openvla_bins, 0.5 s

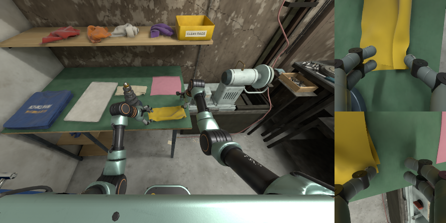R 113 -66 829, -20 33 92, 3 -94 34, 40, tips 0 -29 145, 12 28 146, -12 28 147. L -109 28 723, 47 15 87, 11 97 -23, 40, tips 0 29 146, 12 -28 147, -12 -28 147. Base. Head 0 52. Camera 1416, 0 -62 -78

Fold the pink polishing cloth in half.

128 115 110 127 128 128 115 128 120 128 128 135 128 128 134 128 127 108 123 116 113 137 113 128 134 128 128 122 128 128 122 128 128 128 128 128 128
